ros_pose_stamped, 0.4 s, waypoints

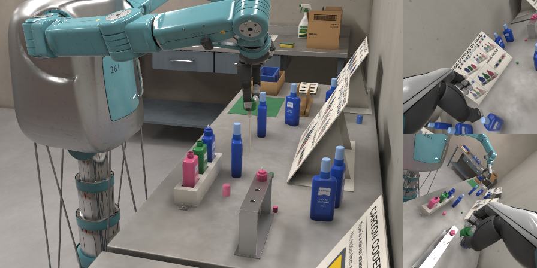R 563 -297 348, 1 1 -100, -7 100 1, 21, tips 15 30 124, 21 66 125, 4 66 125. L 455 382 308, 0 0 -100, -97 26 0, 48, tips 15 -15 124, 21 -78 125, 4 -78 125. Base. Camera 761 -1314 649, -27 90 -34, 96 29 -1
right_pose: {position: {x: 0.5633, y: -0.2971, z: 0.3476}, orientation: {x: -0.037, y: 0.999, z: 0.004, w: 0.004}}
right_gripper: {position: 0.0210}
right_thumb: {thumb_x: 0.0151, thumb_y: 0.0298, thumb_z: 0.1242}
right_index: {index_x: 0.0215, index_y: 0.0657, index_z: 0.1251}
right_middle: {middle_x: 0.0040, middle_y: 0.0659, middle_z: 0.1248}
left_pose: {position: {x: 0.4545, y: 0.3818, z: 0.3083}, orientation: {x: 0.610, y: -0.793, z: 0.001, w: 0.001}}
left_gripper: {position: 0.0480}
left_thumb: {thumb_x: 0.0149, thumb_y: -0.0152, thumb_z: 0.1243}
left_index: {index_x: 0.0211, index_y: -0.0781, index_z: 0.1254}
left_middle: {middle_x: 0.0043, middle_y: -0.0783, middle_z: 0.1250}
base: {forward: 0.0000, left: 0.0000, turn_left: 0.000}

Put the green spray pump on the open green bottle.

right_pose: {position: {x: 0.5254, y: -0.2445, z: 0.3831}, orientation: {x: -0.189, y: 0.982, z: 0.005, w: 0.001}}
right_gripper: {position: 0.0060}
right_thumb: {thumb_x: 0.0160, thumb_y: 0.0365, thumb_z: 0.1227}
right_index: {index_x: 0.0211, index_y: 0.0611, index_z: 0.1241}
right_middle: {middle_x: 0.0041, middle_y: 0.0633, middle_z: 0.1239}
left_pose: {position: {x: 0.4545, y: 0.3816, z: 0.3084}, orientation: {x: 0.610, y: -0.793, z: 0.002, w: 0.001}}
